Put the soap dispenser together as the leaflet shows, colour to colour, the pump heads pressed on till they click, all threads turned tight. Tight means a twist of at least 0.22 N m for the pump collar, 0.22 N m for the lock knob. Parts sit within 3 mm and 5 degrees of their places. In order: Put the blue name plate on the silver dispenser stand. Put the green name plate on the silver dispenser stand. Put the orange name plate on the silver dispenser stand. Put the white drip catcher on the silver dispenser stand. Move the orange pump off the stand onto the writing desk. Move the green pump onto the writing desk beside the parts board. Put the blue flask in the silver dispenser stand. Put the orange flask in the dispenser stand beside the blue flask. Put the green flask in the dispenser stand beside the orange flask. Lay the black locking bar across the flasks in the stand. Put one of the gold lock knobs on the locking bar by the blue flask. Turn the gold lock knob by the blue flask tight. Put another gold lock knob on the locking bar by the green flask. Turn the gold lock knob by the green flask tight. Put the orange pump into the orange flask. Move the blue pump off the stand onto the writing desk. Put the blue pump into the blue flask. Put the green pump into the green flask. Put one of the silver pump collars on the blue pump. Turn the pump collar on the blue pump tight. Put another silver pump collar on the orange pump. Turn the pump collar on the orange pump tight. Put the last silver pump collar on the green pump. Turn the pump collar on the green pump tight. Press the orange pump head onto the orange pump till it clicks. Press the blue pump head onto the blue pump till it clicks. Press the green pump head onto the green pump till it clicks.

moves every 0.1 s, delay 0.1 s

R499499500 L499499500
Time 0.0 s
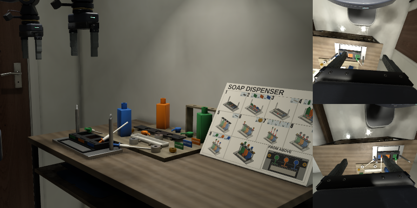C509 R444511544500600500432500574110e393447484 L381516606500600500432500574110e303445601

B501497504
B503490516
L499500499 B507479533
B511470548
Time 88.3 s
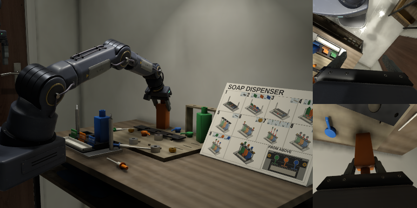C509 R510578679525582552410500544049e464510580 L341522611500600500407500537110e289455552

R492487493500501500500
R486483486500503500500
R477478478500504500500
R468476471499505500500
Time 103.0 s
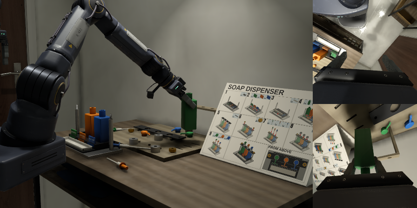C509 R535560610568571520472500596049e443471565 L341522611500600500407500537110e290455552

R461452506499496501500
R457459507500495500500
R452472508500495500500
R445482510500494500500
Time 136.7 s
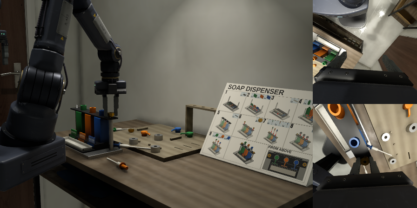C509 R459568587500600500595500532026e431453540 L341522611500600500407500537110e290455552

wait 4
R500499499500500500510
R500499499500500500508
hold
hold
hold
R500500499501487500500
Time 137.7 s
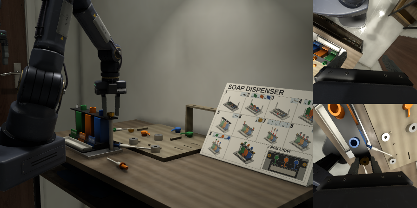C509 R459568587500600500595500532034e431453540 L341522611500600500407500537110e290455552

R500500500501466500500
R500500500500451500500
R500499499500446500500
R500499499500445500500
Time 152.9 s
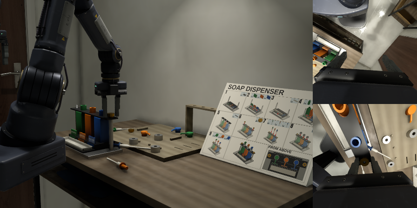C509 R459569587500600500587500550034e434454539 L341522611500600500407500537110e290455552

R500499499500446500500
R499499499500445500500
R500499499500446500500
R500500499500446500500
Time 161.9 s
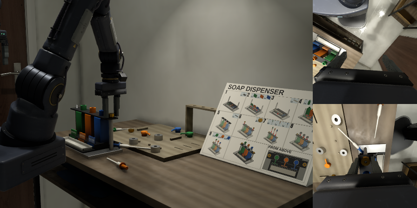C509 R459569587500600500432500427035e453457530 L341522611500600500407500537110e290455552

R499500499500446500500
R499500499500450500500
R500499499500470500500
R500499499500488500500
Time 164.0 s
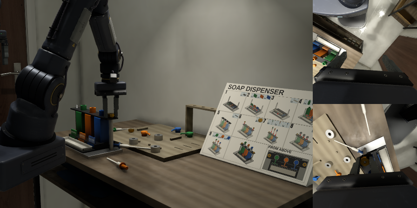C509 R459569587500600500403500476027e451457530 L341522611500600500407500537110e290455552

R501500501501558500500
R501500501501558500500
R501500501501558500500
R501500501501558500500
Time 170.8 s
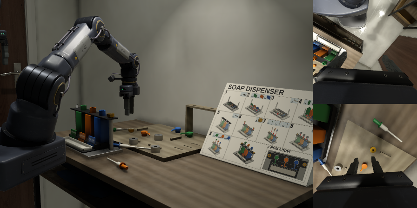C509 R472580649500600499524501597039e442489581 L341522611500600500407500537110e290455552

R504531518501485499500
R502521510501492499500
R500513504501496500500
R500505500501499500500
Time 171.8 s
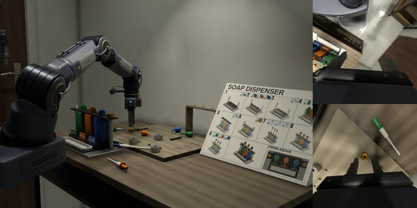C509 R473593656500600500505500600039e445506588 L341522611500600500407500537110e289455552

R499512499
R500515499
R500513499
R500509499
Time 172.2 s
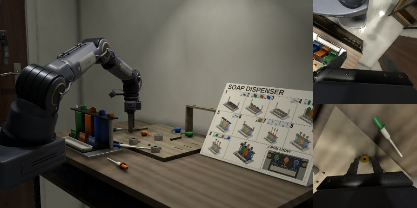C509 R473597656500600500505500600039e445508589 L341522611500600500407500537110e290455552

R500504499
hold
hold
R499499499500500500483
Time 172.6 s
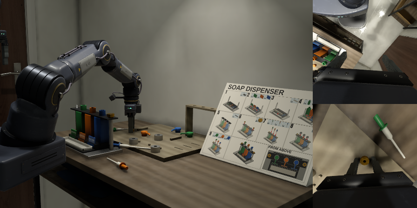C509 R473600656500600500505500600039e446510589 L341522611500600500407500537110e289455552

hold
hold
hold
hold
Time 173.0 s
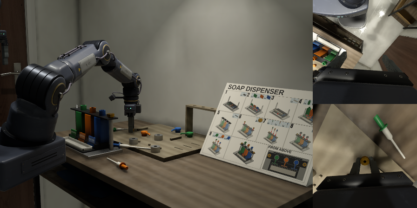C509 R473600656500600500505500600027e445510589 L341522611500600500407500537110e289455552

hold
R500496498500498500495
R498493498500496500500
R494487498500489500500
R490482497500481500500
R486478495500471500500
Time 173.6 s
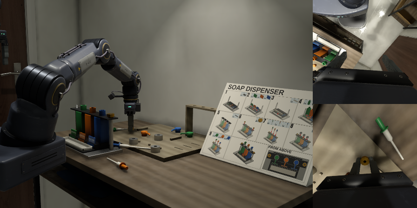C509 R472598656500600500498500600027e445507589 L341522611500600500407500537110e289455552

R482475493500462500500
R479474492500457500500
R478474492500454500500
R477476493499453500500
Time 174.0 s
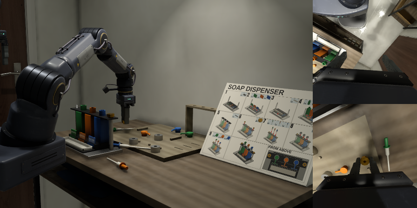C509 R465588653500600500451500587027e443497585 L341522611500600500407500537110e289455552

R478479493499454500500
R478482493500454500500
R477484492500453500500
R477486492500453500500
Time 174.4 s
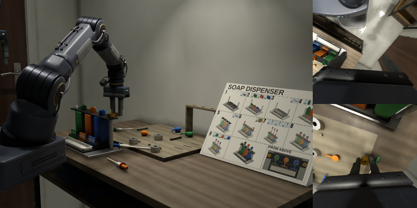C509 R456580651500600500408500538027e443488580 L341522611500600500407500537110e290455552

R477487492499453500500
R478487492499454500500
R478487492500453501500
R478487493500453501500
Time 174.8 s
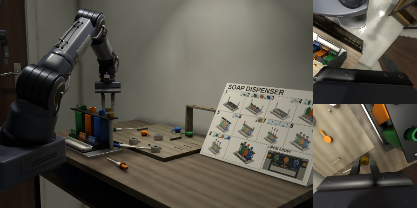C509 R447575648501600500404500474027e443483577 L341522611500600500407500537110e290455552

R478487492500453500500
R477487492500453500500
R477487492500453500500
R478488493500455500500
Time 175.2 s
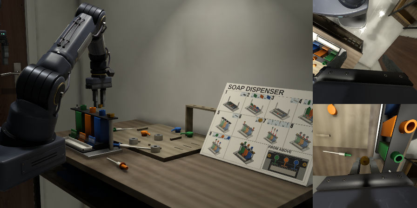C509 R438569645500600500441500419027e444479573 L341522611500600500407500537110e290455552

R478487493500454500500
R478487492500454500500
R478487492500454500500
R477487492500453500500
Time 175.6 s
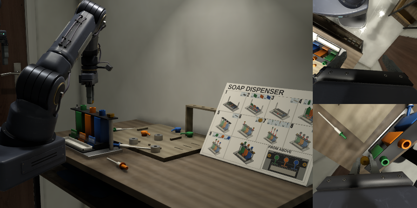C509 R429564643500600500502500400027e445477571 L341522611500600500407500537110e290455552

R479487493500455500500
R481488493499458501500
R484492494500465501500
R488497495500474500500
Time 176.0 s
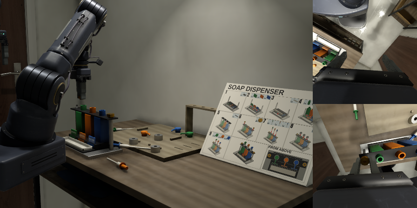C509 R420559640500600500562500422027e445476570 L341522611500600500407500537110e290455552

R492501497500483500500
R495506498500491500500
R498508499
R500507498
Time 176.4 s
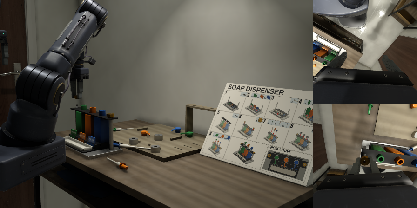C509 R416560639500600500581500442027e446477570 L341522611500600500407500537110e290455552

R501505498
hold
hold
hold
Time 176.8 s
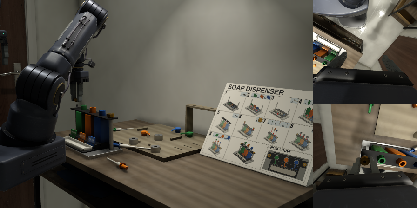C509 R416562639500600500581500442027e446478571 L341522611500600500407500537110e290455552

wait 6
R500500499
R500503499
R500505498
R500505498
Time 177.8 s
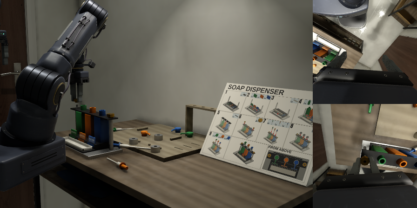C509 R416563639500600500581500442027e446478571 L341522611500600500407500537110e290455552

R500504499
R500505499
R500505499
R500505499
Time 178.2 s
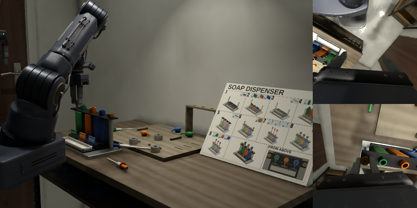C509 R416566639500600500581500442027e446479572 L341522611500600500407500537110e290455552

R500505499
R500505498
R500504498
hold
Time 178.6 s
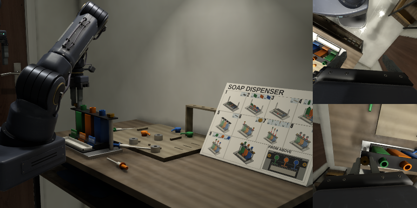C509 R416568639500600500581500442027e446479572 L341522611500600500407500537110e290455552

hold
R500500499500522500500
R500501499500545500500
R500500499500557500500
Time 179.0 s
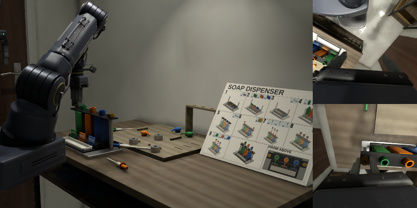C509 R416568639500600500568500427026e445479572 L341522611500600500407500537110e290455552

R500500499500556500500
R501501499500558500500
R501501499500556500500
R501501499500557500500
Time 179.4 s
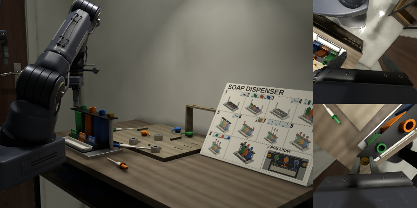C509 R416568639500600500494500400026e440476572 L341522611500600500407500537110e290455552

R501501498500557500500
R500501498500557500500
R500501498500558500500
R500501498500558500500
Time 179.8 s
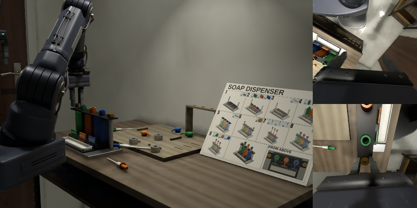C509 R416568639500600500424500435026e434473571 L341522611500600500407500537110e290455552

R500501498500558500500
R500501498499557500500
R500501498499557500500
R500501498500556500500
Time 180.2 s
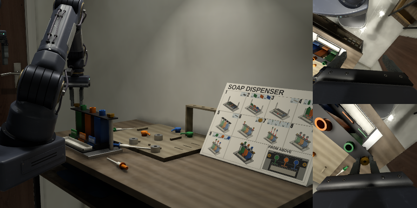C509 R416568639500600500401500511026e427471571 L341522611500600500407500537110e290455552

R500501498500556500500
R500501498500557500500
R500501498500557500500e477500501
R500501498500558500500
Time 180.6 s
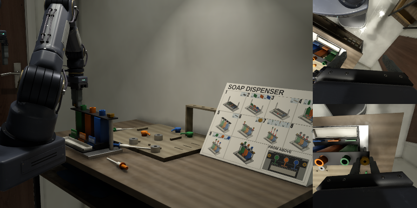C509 R416568639500600500439500579026e419471570 L341522611500600500407500537110e290455552

R500501498500558500500
R500501498500556500500
R500501498500557500500
R499501499500557500500
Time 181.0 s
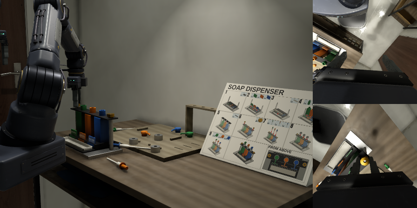C509 R416568639500600500516500599026e410471570 L341522611500600500407500537110e290455552

R500501499500553500500
R500501499500534500500
hold
hold
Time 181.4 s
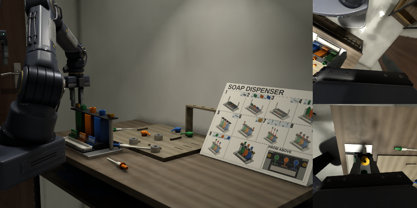C509 R416568639500600500569500572026e403472571 L341522611500600500407500537110e290455552

R500500499500500500500
hold
hold
R500501499500500500510
R500501499500500500508
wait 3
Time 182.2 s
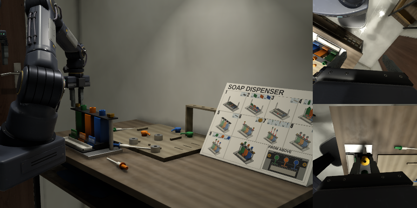C509 R416568639500600500570500572033e403473571 L341522611500600500407500537110e290455552

hold
R500499499501496500500
R500499499500478500500
R500499498500459500500
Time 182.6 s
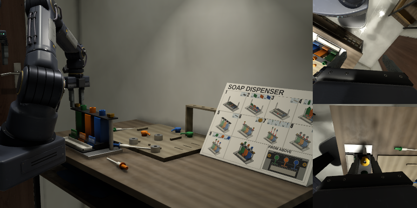C509 R416569639500600500566500575034e403473571 L341522611500600500407500537110e290455552

R501499499500449501500
R501499499500445501500
R501499499500445500500
R500499498500446500500
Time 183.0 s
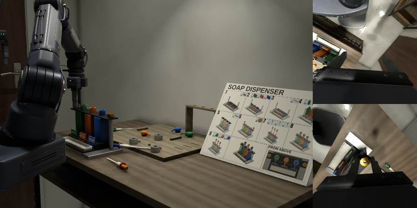C509 R416569639500600500500500600034e410471571 L341522611500600500407500537110e290455552

R500499498500446500500
R500499499500446500500
R500499499500445500500
R501499499500446500500
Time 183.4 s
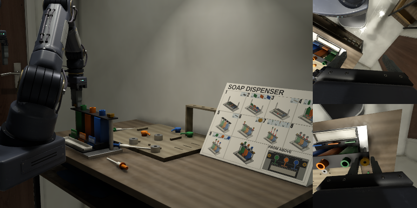C509 R416568639500600500430500572034e418471571 L341522611500600500407500537110e290455552

R501500499500446500500
R500500499500445500500
R500499499500445500500
R500499499500445501500
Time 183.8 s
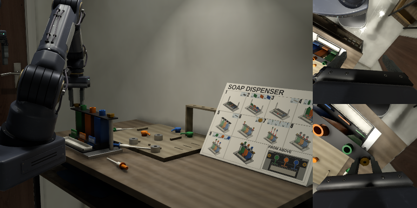C509 R415569639500600500400500502034e425471571 L341522611500600500407500537110e290455552

R501499499500445501500
R501500499500446500500
R500499499500446500500
R500500498500446500500
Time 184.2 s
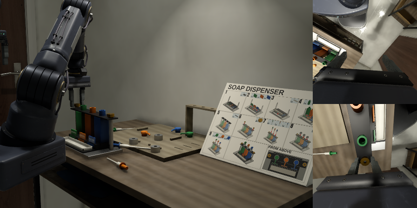C509 R416568639500600500427500431034e432473571 L341522611500600500407500537110e290455552

R500500498500447500500
R500500499500447500500
R500499499501445500500
R501499499501446500500
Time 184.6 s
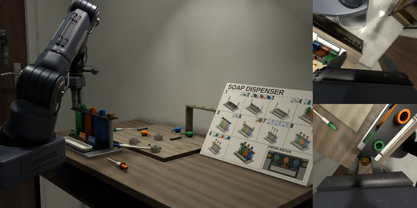C509 R416569639500600500495500400034e439476572 L341522611500600500407500537110e290455552

R500499499500446500500
R500499499500445500500
R500499499500447500500
R500500498500450500500
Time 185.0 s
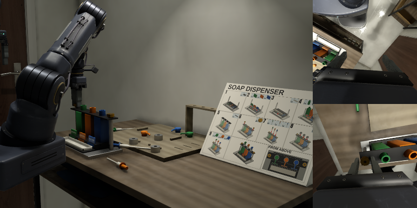C509 R416568639500600500567500426034e444479572 L341522611500600500407500537110e290455552

R500500499500467500500
hold
hold
R500499499500500500488
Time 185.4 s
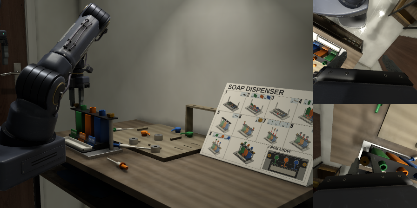C509 R416568639500600500590500456034e447481573 L341522611500600500407500537110e290455552

hold
hold
hold
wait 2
R500499499500504500500
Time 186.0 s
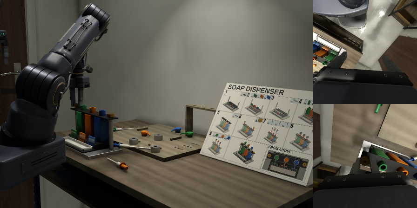C509 R416568639500600500590500456027e447481573 L341522611500600500407500537110e290455552

R500499499500523500494
R500499499501543500500
R500499499500555500500
R500500499500557500500
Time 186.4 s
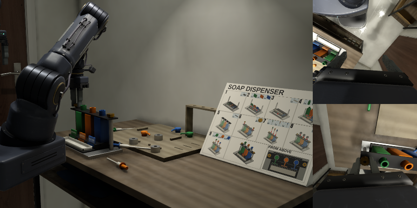C509 R416568639500600500573500432027e445479573 L341522611500600500407500537110e290455552

R500500499500557500500
R500500499500557500500
R500500499500557500500
R500500499500558500500
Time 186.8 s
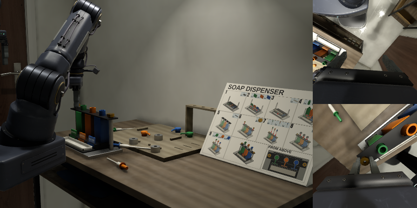C509 R416568639500600500502500400027e440476572 L341522611500600500407500537110e290455552

R500500498500557500500
R500500498500557500500
R500500498500557500500
R500500498500557500500
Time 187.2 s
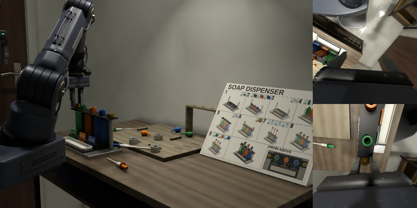C509 R416569639500600500429500430027e434473571 L341522611500600500407500537110e290455552

R500500498500557500500
R500500498500556500500e479497500
R500500498500556500500
R500500498500556500500
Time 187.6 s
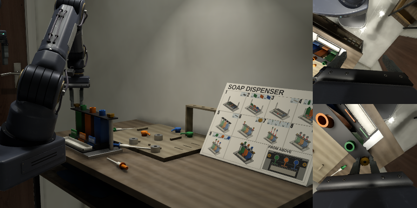C509 R416569639500600500400500504027e426471571 L341522611500600500407500537110e290455552

R500500498499556500500
R500500498499557500500
R500500498500557500500
R500500498500556500500
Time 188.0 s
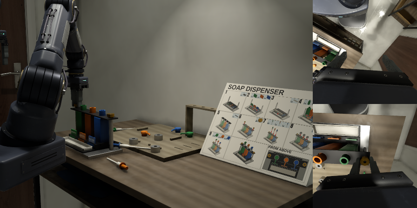C509 R416569639500600500433500574027e418471571 L341522611500600500407500537110e290455552

R500500498500558500500
R500500498500557500500
R500500499500556500500
R500500499500556500500
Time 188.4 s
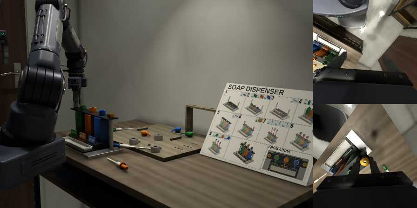C509 R416569639500600500507500600027e410471570 L341522611500600500407500537110e290455552

R500500499500558500500
R500500499500556500500
R500500499500557500500
R500500499500553500500
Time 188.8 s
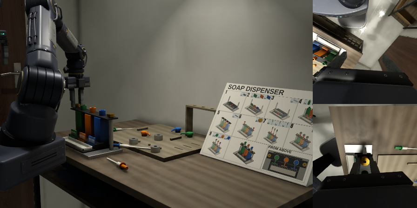C509 R416569639500600500577500564027e402473571 L341522611500600500407500537110e290455552

R500500499500535500500
R500500499500514500500
hold
hold
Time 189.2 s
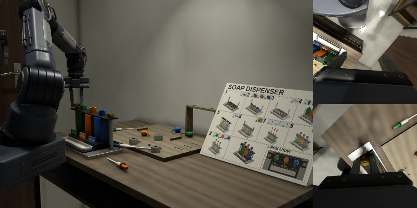C509 R416569639500600500598500519027e397475571 L341522611500600500407500537110e290455552

R500500499500500500510
R500500499500500500508
hold
hold
R501499499500497500500
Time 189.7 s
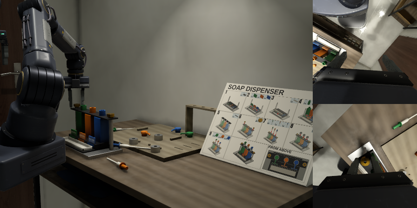C509 R415569639500600500598500519036e397475571 L341522611500600500407500537110e290455552

R501499499500479500500
R501499499500459500500
R501499498500448500500
R500499498500446501500
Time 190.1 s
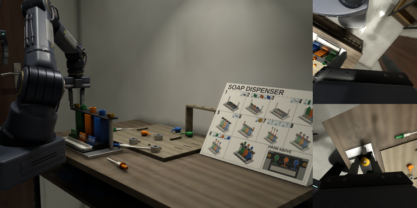C509 R416569639500600500584500554035e400474571 L341522611500600500407500537110e290455552

R500499499500445501500
R501499499500445500500
R501499499500446500500
R500499498500447500500
